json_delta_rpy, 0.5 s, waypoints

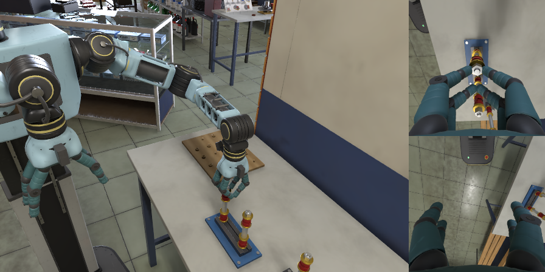R 412 -8 392, 0 0 -100, 0 100 0, 112, tips 19 -66 131, 19 66 131, -19 66 131, -19 -66 131. L 486 395 180, 0 1 -100, 28 96 1, 13, tips 18 15 131, 19 -14 131, -19 -7 129, -19 6 129. Base. Camera 883 -94 802, -60 57 -57, 67 74 3

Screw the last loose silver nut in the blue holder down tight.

{"right": {"position": {"x": 0.0, "y": -0.3, "z": 0.0}}, "left": {"position": {"x": -17.7, "y": -14.4, "z": 0.0}, "rotation": {"roll": -0.5, "pitch": 0.3, "yaw": -71.5}, "grip": 0.00, "thumb": {"thumb_x": 0.1, "thumb_y": -3.0, "thumb_z": -1.0}, "index": {"index_x": 0.0, "index_y": 3.8, "index_z": -0.9}, "middle": {"middle_x": 0.0, "middle_y": 0.9, "middle_z": 0.0}, "ring": {"ring_x": 0.0, "ring_y": -0.9, "ring_z": 0.0}}, "base": {"forward": 0.0, "left": 0.1, "turn_left": 0.0}}
